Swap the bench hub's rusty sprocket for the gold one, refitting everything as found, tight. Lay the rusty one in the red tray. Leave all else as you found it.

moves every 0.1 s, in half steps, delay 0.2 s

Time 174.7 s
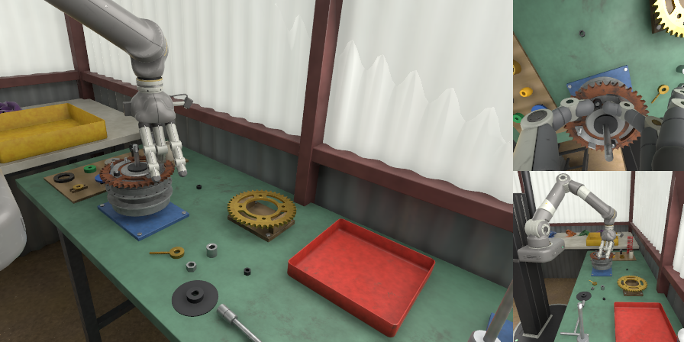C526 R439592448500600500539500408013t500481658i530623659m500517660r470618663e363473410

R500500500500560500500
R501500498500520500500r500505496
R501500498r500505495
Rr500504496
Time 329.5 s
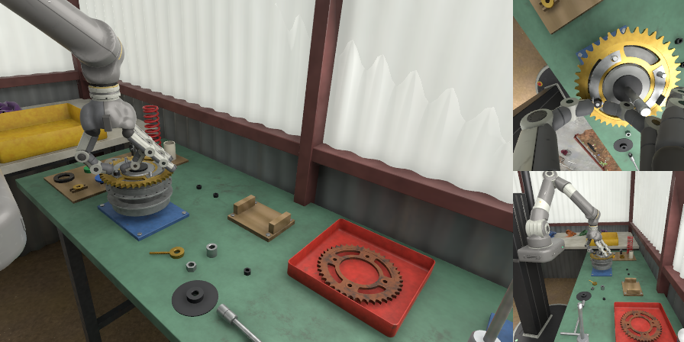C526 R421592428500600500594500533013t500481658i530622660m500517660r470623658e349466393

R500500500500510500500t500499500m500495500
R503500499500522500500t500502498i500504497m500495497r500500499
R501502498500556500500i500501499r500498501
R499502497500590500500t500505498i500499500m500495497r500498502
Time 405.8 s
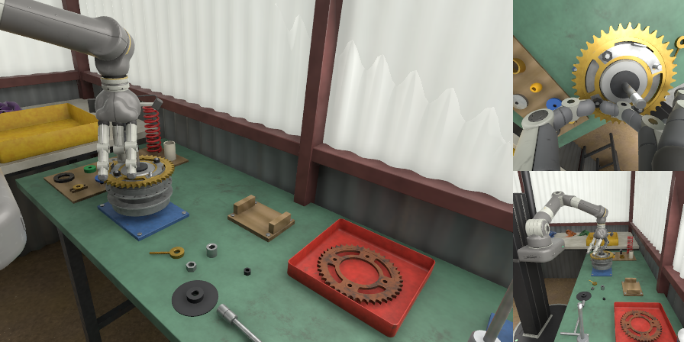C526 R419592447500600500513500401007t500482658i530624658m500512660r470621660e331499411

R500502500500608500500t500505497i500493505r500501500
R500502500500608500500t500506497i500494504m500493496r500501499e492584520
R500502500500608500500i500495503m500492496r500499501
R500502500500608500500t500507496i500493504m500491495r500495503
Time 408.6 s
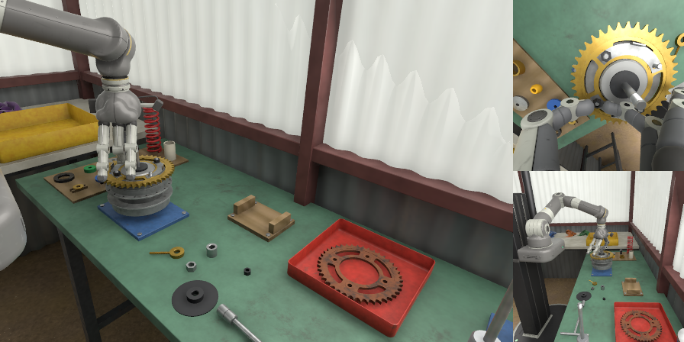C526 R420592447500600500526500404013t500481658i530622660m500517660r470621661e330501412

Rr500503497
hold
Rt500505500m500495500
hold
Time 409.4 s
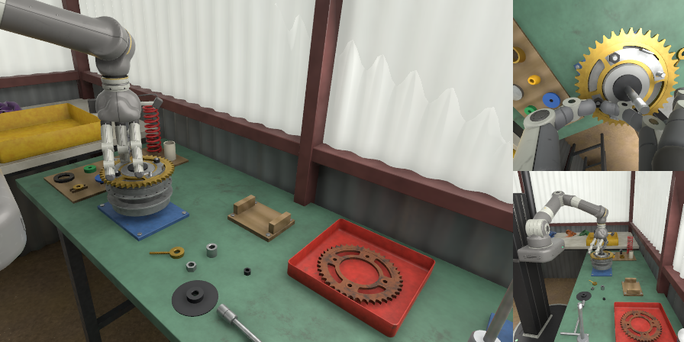C526 R419592447500600500532500405007t500483659i530624657m500513661r470624657e331498411

R498502499498602499500i500493506m500494496r500493506
R500502500498608499500i500492506m500493496r500492506
R500502500500608500500t500506496i500492506m500493495r500492506
R500502500500608500500t500507496i500492506m500492495r500492506e489582517
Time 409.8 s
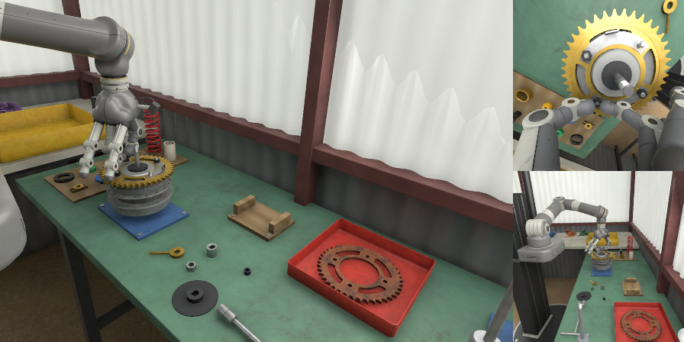C526 R419592447500600500473500404006t500482658i530619662m500512660r470619662e328508413

R500502500500608500500i500492505m500491495r500492505
R500500500500608500500i500492505m500490494r500492505
R501500498500608500500t500508496i500493504m500489494r500493504
R501502498500608500500t500509495i500493504m500489493r500492504
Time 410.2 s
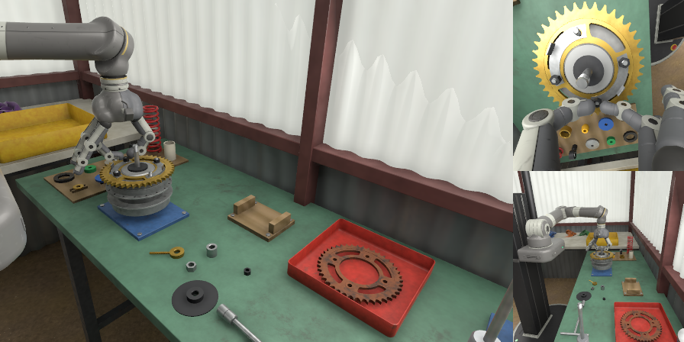C526 R419592447500600500410500456006t500483658i530609669m500512660r470609669e325526417

R501502498500584500500t500510495i500493504m500487493r500493504
R499500497500540500500i500493503m500486492r500494503
Rt500510494i500494503r500495503
hold
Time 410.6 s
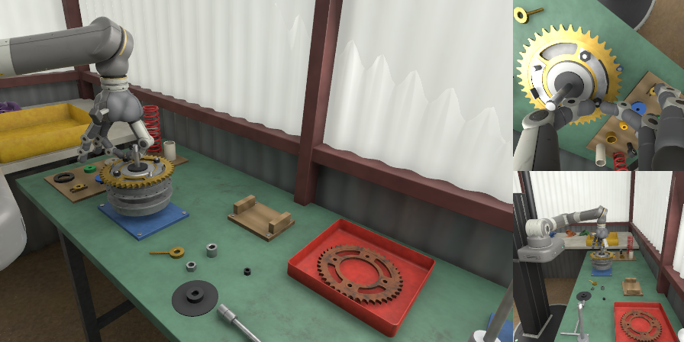C526 R419592448501600500403501523006t500483658i530601673m500512660r470601673e326541419

Ri500497502r500497502
Rt500505497i500499500m500493496r500499500
Rt500500501i500501499m500499500r500502499e502510501
R499502497499494502500t500498500m500502500
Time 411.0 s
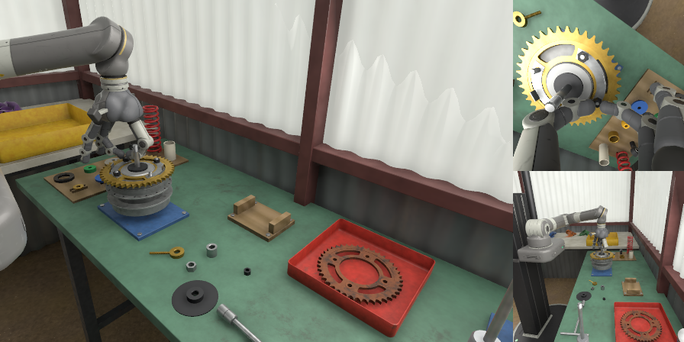C526 R419592448501600500403500524006t500483659i530596676m500512660r470596676e326542419

R501502498499486502500t500497500i500502499m500503500r500502499
R501502498502462501500t500496500m500504500
R501500498502424501500t500498500i500504498m500504500r500504498
R499498497500400500500t500500499i500513493r500514492
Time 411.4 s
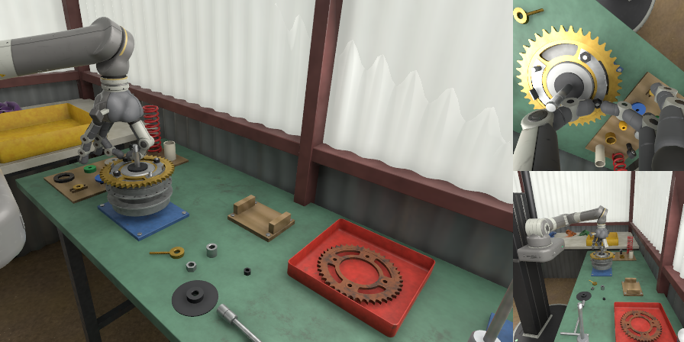C526 R419592447500600500402500519009t500481659i530597675m500513660r470598675e326542419

R501498498500392500500i500516491r500518489
R500500500500392500500i500515490r500516489e498436488
R500498500501392498500t500501500i500513491r500513490
R501498498501392498500i500510492r500509493
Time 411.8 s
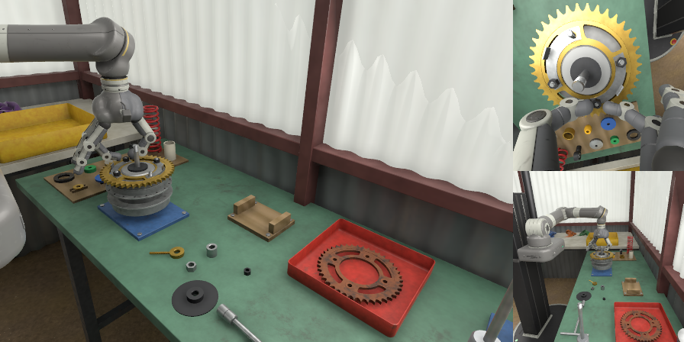C526 R419592447499600500418499443014t500480658i530610668m500517660r470613666e325528418

R501498498500392500500i500507495r500506495
R503500499500392500500i500505496
R502500501500394500500
R502498501501418498500
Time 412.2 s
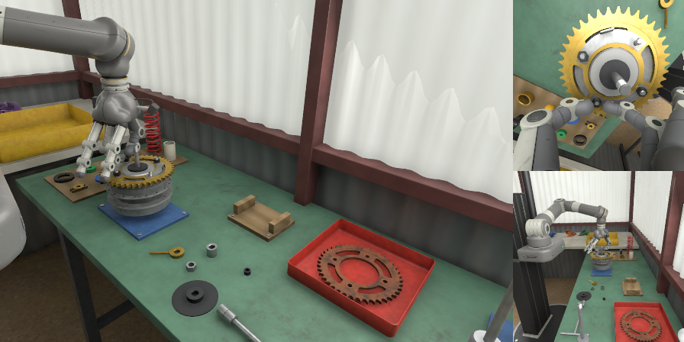C526 R419592447499600500477500403014t500480658i530622659m500517660r470623658e327512414

R502498501501462498500
hold
hold
R501500498r500501500
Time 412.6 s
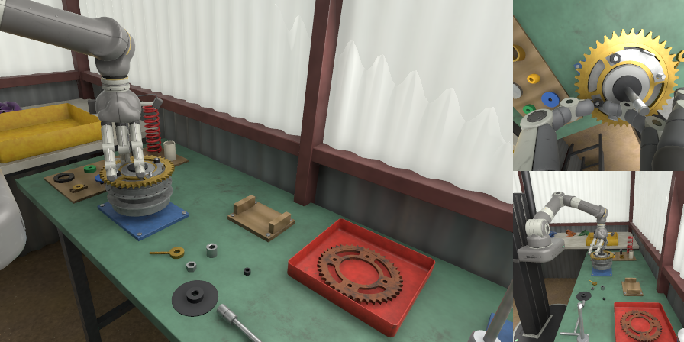C526 R420592447500600500535500406013t500480658i530624657m500517660r470624657e331499411

hold
hold
R501500498
hold
hold
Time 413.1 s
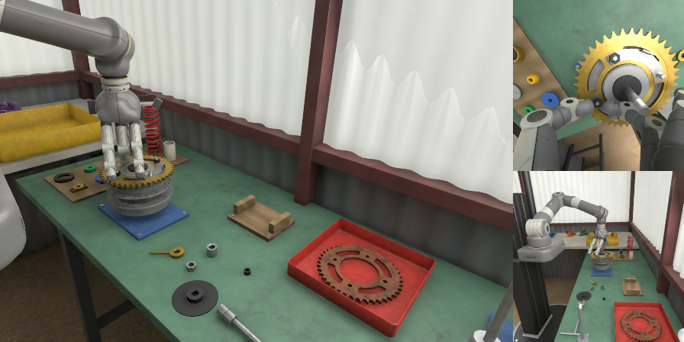C526 R420592447500600500535500406013t500480658i530624657m500517660r470625657e330500411

hold
Rt500505500m500495500
R500500500500502500500
R500500500500508500500t500500499m500495500
R501500498498520499500t500499499m500495500
R501502498500556500500t500500499m500499499
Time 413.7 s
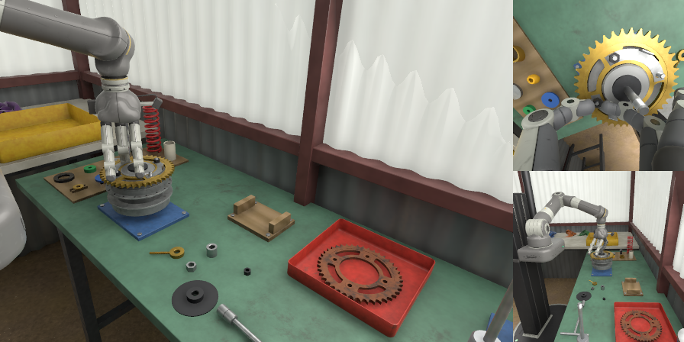C526 R420592447500600500534500406008t500482659i530624657m500514660r470625657e330500411

R498502499500592500500t500504498i500498502m500495497r500497502e481568516
R497502501500606500500t500505498i500493505r500493506
R498500499500608500500t500506498i500493506m500494497r500493506
R500500500500608500500t500506497i500492506m500493496r500493506
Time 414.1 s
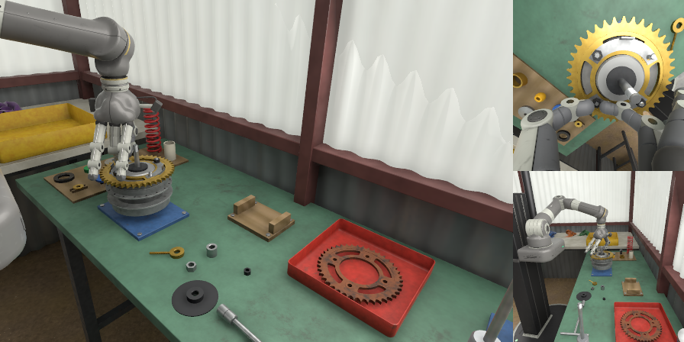C526 R419592447500600500494500400007t500481658i530624657m500512660r470624657e328508413

R500502500500610500500t500507497i500493505m500492496r500492506
R500502500502608501500i500492506m500491495r500493505
R500502500502608501500t500507496i500492505r500494504e507580516
R500502500499608502500t500508496i500492505m500490495r500494504
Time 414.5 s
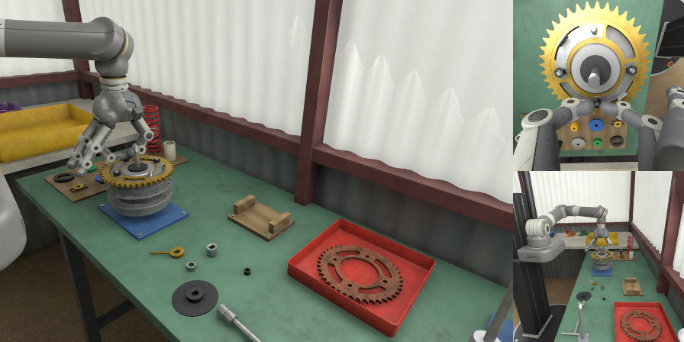C526 R419592447500600500421500438006t500482658i530615665m500512660r470615665e325525416

R500502500499600502500m500489494r500494504
R500502500500562500500t500509495i500494503m500488493r500494504
Ri500494503m500487493r500495503
Rt500510495i500494503r500496502
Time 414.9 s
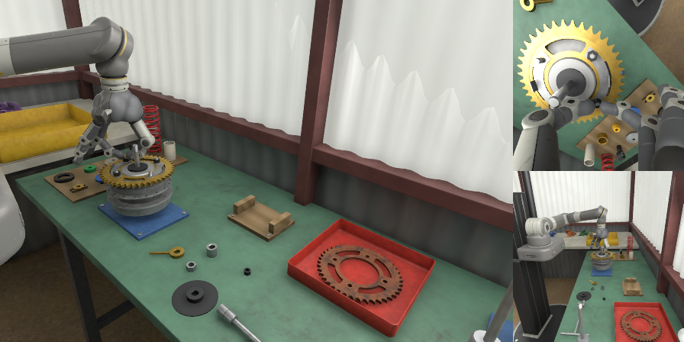C526 R419592447500600500400500506006t500482658i530607670m500512660r470609669e326541419

Rt500510494i500495503m500486492
Rt500508496m500489494r500498501
R501502498t500503499i500501499m500496498r500501500
Rt500499500i500503498m500501500r500502499
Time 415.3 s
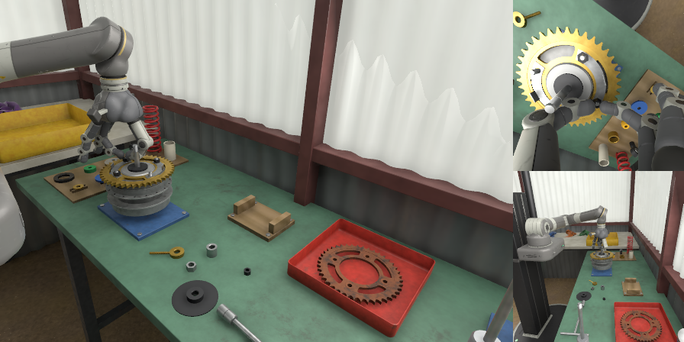C526 R419592447500600500403500524006t500482658i530599674m500512660r470602673e326543419

R501502498500490500500t500497500m500502500
R501502498500478500500t500496500m500504500
R501500498500442500500m500503500
R501498498500408500500t500499500
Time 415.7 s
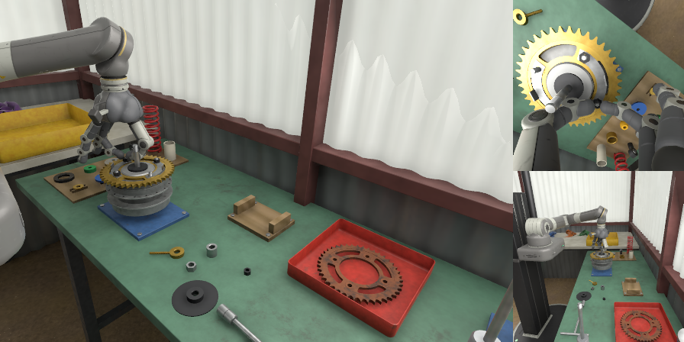C526 R419592447500600500402500519009t500481658i530601673m500513660r470603672e326543419

R501498498500394500500t500501500i500511494m500502500r500510493
R500500500500392500500i500518489r500515490
R500500500500392500500i500518488r500516489
R501498498500392500500i500513491r500511491
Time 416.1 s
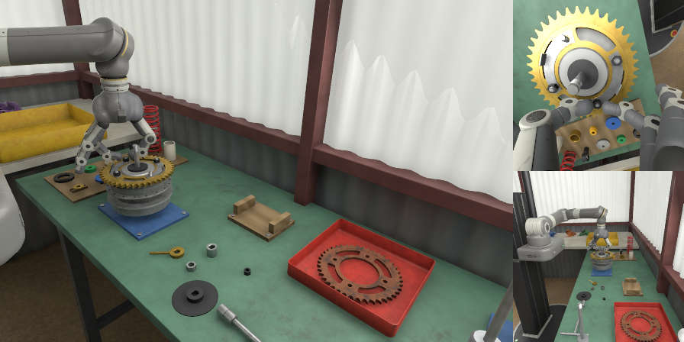C526 R419592447500600500412500452013t500480658i530607670m500516660r470608669e325531418

R501498498500394500500i500507494r500506494
R501500498500394500500i500504496r500503497
R500500500501392498500t500501499i500502498r500503497e513434484
R502500501501400498500r500503497
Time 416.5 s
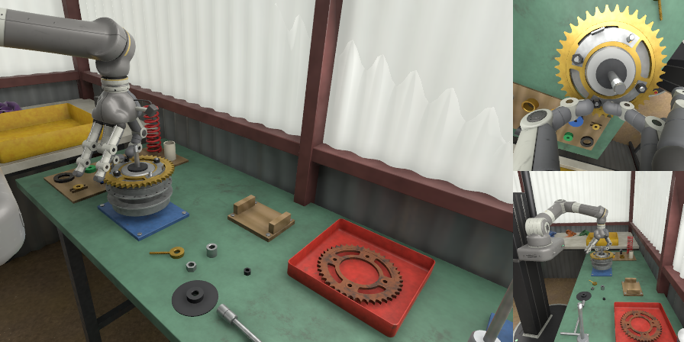C526 R419592447499600500467500406014t500480658i530622659m500517660r470620661e327513415

R501500498498440499500
R501498498500480500500r500506495
Rr500507494
Rr500508493
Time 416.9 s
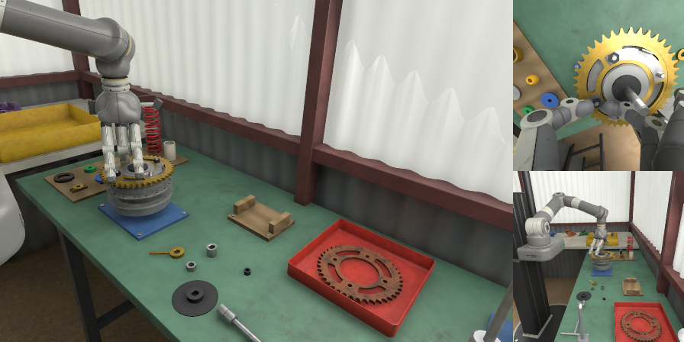C526 R420592447500600500534500406013t500481658i530624657m500517660r470617663e330500412

Rt500504500i500501500m500496500r500503497
R502500501500502500500t500505500m500495500
R502500501500504500500t500499500m500495500
R501500498498508499500t500499500m500495500r500501499
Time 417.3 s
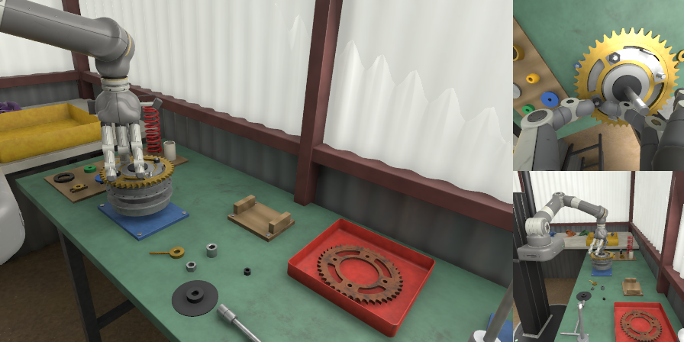C526 R419592447500600500535500406010t500482658i530625657m500515660r470624658e330500412

R501500498498520499500t500500499m500499499
R500500500500556500500t500504498i500497502m500496497r500498502
R499502502500592500500i500495504r500494505
R498500499500606500500t500505498i500493506m500495497r500493506e481580516
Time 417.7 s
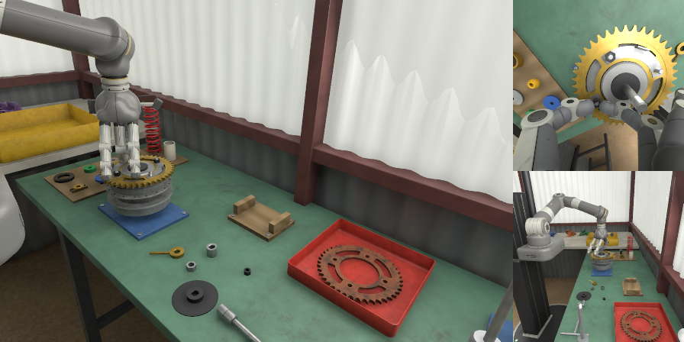C526 R420592447500600499522499402007t500481658i530625657m500512660r470625657e329502413

R498500499500608500500i500493505m500494497r500493506
R500502500500608500500t500505498i500492506m500493497r500493505
R500502500500608500500t500506497i500492506m500492496
R500502500500608500500i500494504r500496503
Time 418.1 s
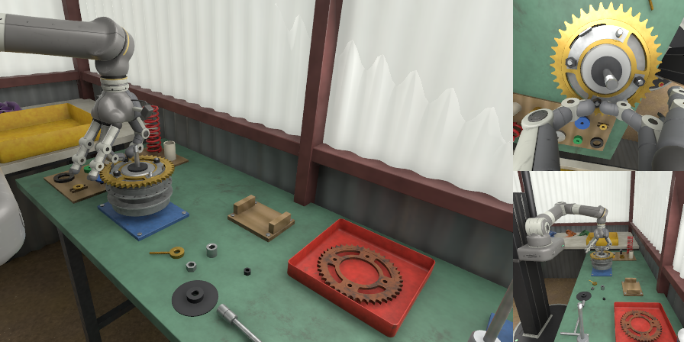C526 R419592447500600500444500417007t500482658i530616664m500512660r470617663e326518416

R500502500500606500500t500507496i500493505m500491495r500494504
R500502500500606500500i500494504m500490495r500493504
R500502500500600500500t500508496i500494503m500489494r500495503
R501502498502562501500i500496502r500494503
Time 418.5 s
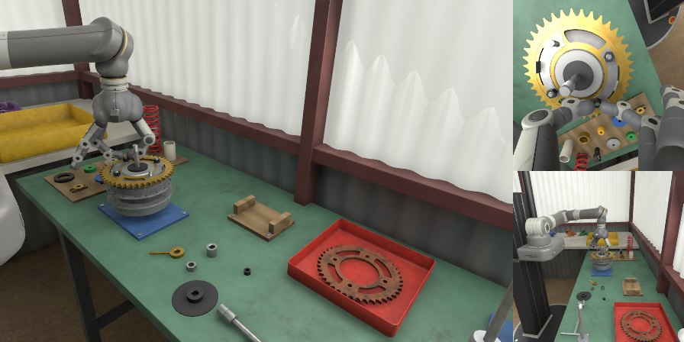C526 R419592447500600500401500485006t500482658i530608669m500512660r470610668e325534418

R501502498502520501500t500509495i500496502m500488493r500494503
R501502498499502502500i500495502m500487493r500493504
Rt500510495i500495503r500494503
Ri500495503m500486492r500495503
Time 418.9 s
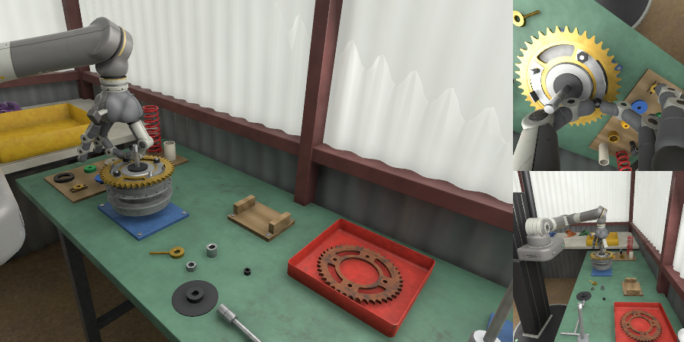C526 R419592448500600501403500524006t500482658i530603672m500512660r470603672e326543419

Rt500507496i500497501m500489494r500497501
Rt500502499i500500499m500496498r500501499
R501502498500496500500t500499500i500503498m500501500r500503498
R501502498500490500500t500497500m500502500
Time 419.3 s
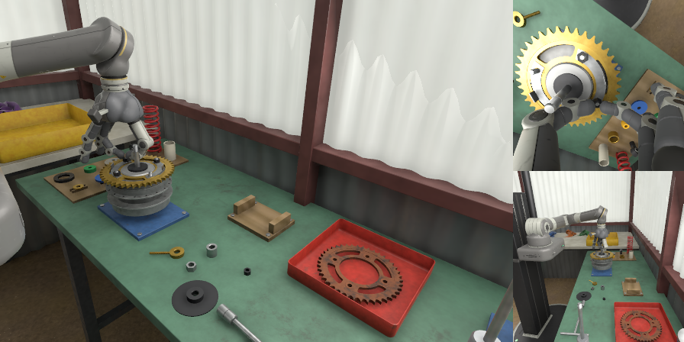C526 R419592448500600500403500524006t500482658i530597675m500512660r470597675e327543419

R501500498500478500500t500496500m500503500
R501500498500444500500t500497500r500501500
R501500498500408500500t500499500i500506497m500503500r500506497
R501500498500394500500t500501500i500515491r500513493
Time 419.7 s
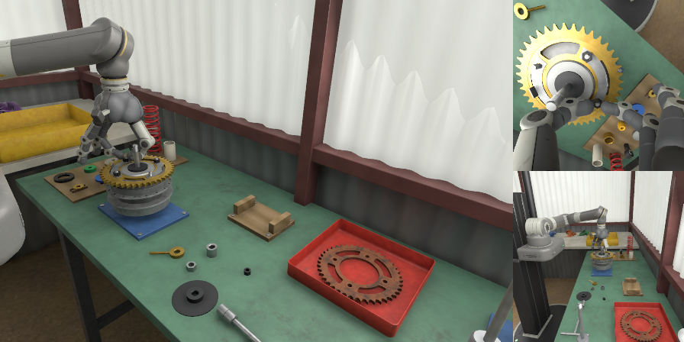C526 R419592447500600500401500510011t500480658i530600673m500514660r470600673e326541419

R501498498500392500500i500518489r500515490
R501498498500392500500i500516489r500515490
R501500498500392500500t500501500i500510492r500512491
R500500500500392500500i500506495r500508494e505436487
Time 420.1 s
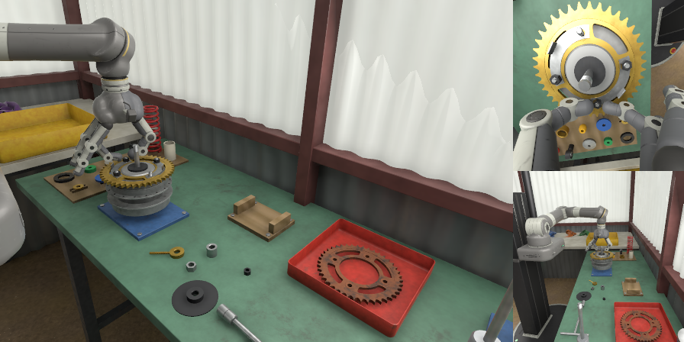C526 R419592447499600500424499435013t500480658i530616664m500517660r470613666e326526417

R500498500501392498500r500503497
R501498498501392498500r500502498
R501500498500402500500i500501499
R502500501500440500500
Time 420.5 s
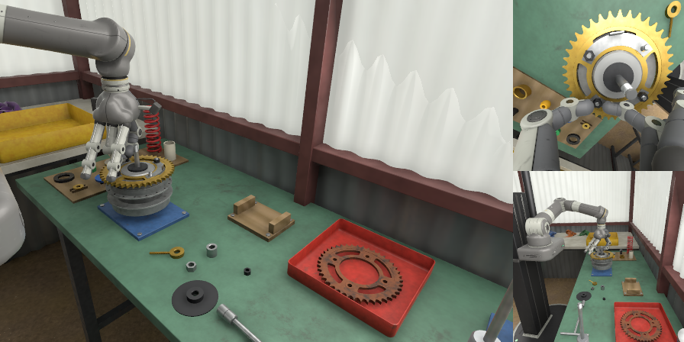C526 R419592447500600500498500400013t500481658i530624658m500517660r470623659e327510415

hold
hold
hold
Rt500504500m500496500
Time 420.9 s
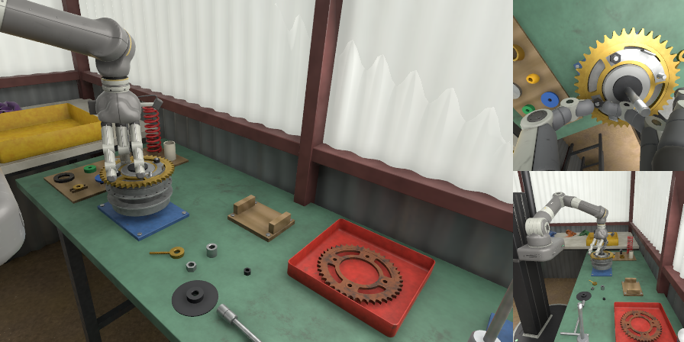C526 R420592447500600500535500406013t500481658i530624657m500517660r470624657e330500412

R501500498500502500500t500505500m500495500
R501500498500508500500t500505500m500495500
R501500498500520500500t500499499m500495500
R501500498500556500500t500502498m500497498
